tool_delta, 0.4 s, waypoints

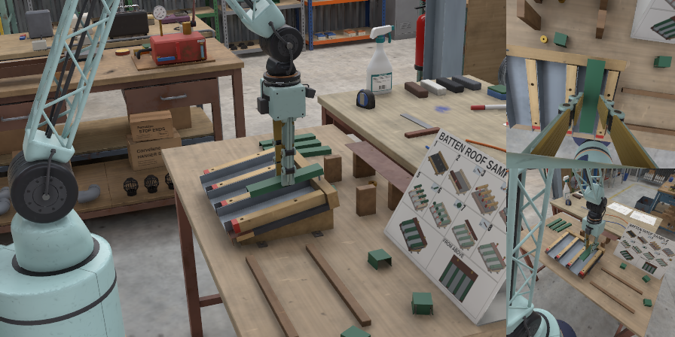R 43 661 1552, -1 100 2, 27 2 -96, 36. Base. Camera 816, -2 38 92, 100 6 0

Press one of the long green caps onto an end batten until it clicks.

R477551516497501500491 B500500500
